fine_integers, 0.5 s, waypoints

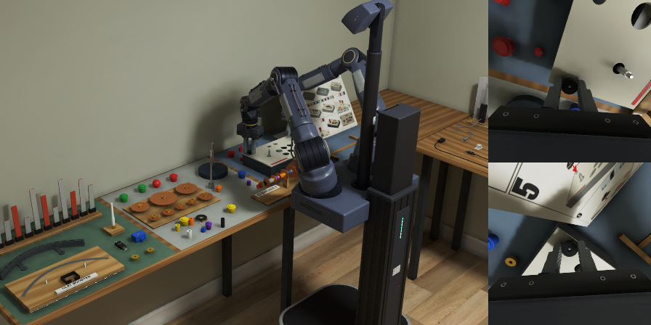R 561 -236 80, 0 0 -100, -73 -68 0, 26. L 561 38 80, -1 0 -100, -96 -26 1, 26. Base. Camera -1454 1953 1372, 66 -61 -44, -68 -73 0
56091,-23566,8044,28774,-12591,-65,2614,56099,3823,8028,24919,-19024,-28,2572,0,0,0

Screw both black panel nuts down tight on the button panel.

56063,-23528,8045,29006,-12067,-35,1977,56162,3885,7908,24929,-19026,-28,1807,0,3,0
